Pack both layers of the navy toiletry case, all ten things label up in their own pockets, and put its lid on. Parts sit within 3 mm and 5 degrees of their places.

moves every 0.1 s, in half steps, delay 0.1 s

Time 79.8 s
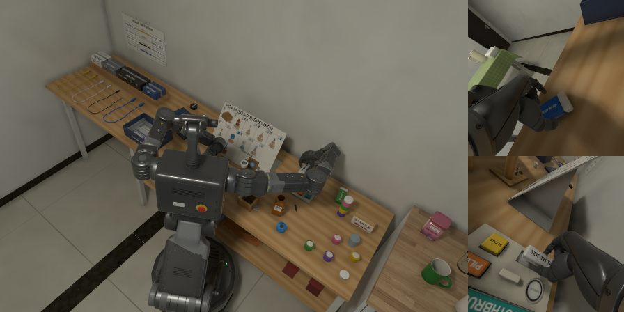C546 R627856572500600500421500561014t516527624i516567625m507545563r490543556l478542551e611794495 L476859560500600500596500529042t515492624i515414625m506456574r490460566l479461560e432787581

hold
R498500498
R500512498500498500500
R500524498500496500500
R500530498
R498530498
R498526498
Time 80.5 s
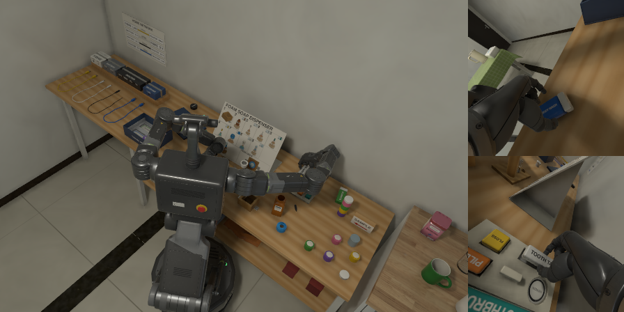C546 R628861572500600500420500559014t516527624i516567625m507545563r490543556l478542551e611796498 L476859560500600500596500529042t515492624i515414625m506456574r490460566l479461560e432787581

R496520498t501511497i501489497
R498510498t500503499i500497499
Rt500499500i500501500
Rt500499500i500501500
R496494500t500498500i500502500
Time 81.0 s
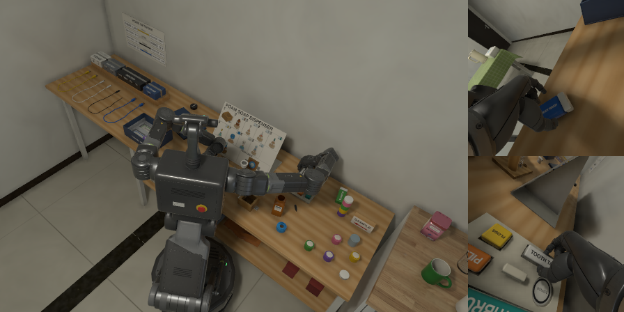C546 R628865572500600500420500560016t516526624i516569625m507545563r490543556l478542551e610797498 L476859560500600500596500529042t515492624i515414625m506456574r490460566l479461560e432787581

R496492500t500498500i500502500
R498490498t500495500i500504500m500499503r500499502l500499501e502492504
Rt499496500i500502500m500499507r500497503l501498505
Ri500501500m500498507r500499505l500499503
Rm499500506r500499503l501498503
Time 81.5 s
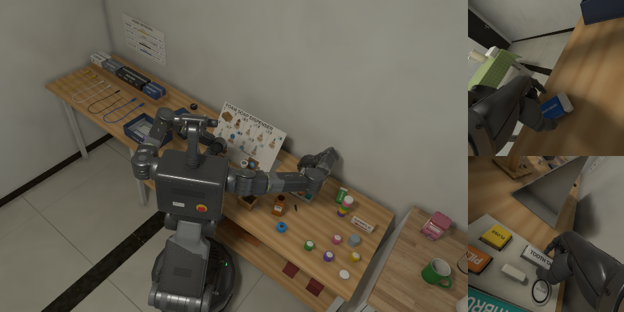C546 R628864572500600499420500559022t515521624i515572625m507543569r490541559l478540554e611796498 L476859560500600500596500529042t515492624i515414625m506456574r490460566l479461560e432786581

Rm499500505r500500502l501498503
Rr500500502 L500502498t500498500i500501500
Rm500500502r500500502 L502514496t500493500i500507500m500500499l500500499
Rr500500502l500500502 L504524494t500496500i500504500m500501500l501500500
Rr500500502 L502528496t500496500i500505500l501500500
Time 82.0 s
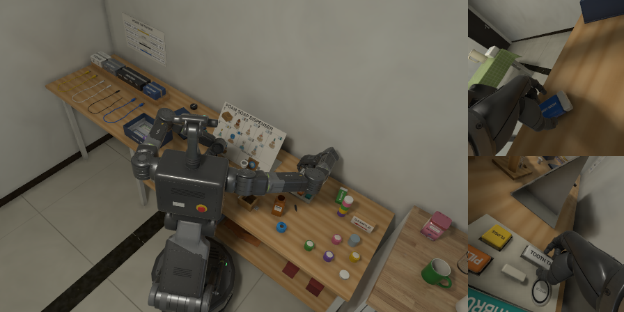C546 R628864572500600500420500559022t515521624i516572625m506543574r490541563l479538558e611796498 L477862559500600500596500529035t515488624i515419625m506456574r490460566l479461559e433788581

Rr500500502 L500524498t500497500i500505500l500500501
Rr500500502l500501501 Lt500497500
Lt500496500i500505500m500499500
L498498500t500496500i500505500
Lt500499500i500501500
Lt501493499i501507499m500500499r500500499l500500499
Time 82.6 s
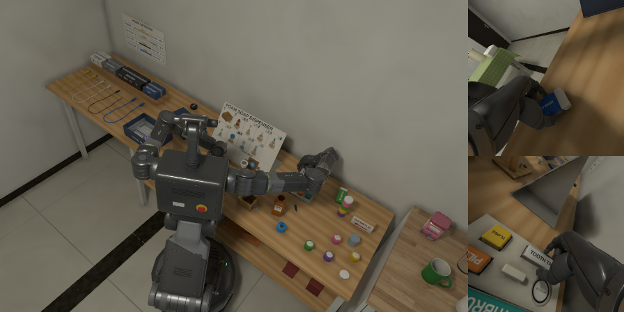C546 R628864572500600500420500559022t515521624i516572625m506543574r490541566l479539559e611796498 L477865559500600500596500529029t515484624i515424625m506456574r490460566l479461560e434791580

Lt501487498i501513498m500500497r500500497l501500497
Lt501483497i502517497
Lm500500497r500500497l501500497
R496490500 L496494498500498500500t501482497i502518496m500500497r500500497l501500497
R496472500 L496476500500496500500m500500497
R500452496500504500500 L492458506500488500500m500500497r499500497l500500498
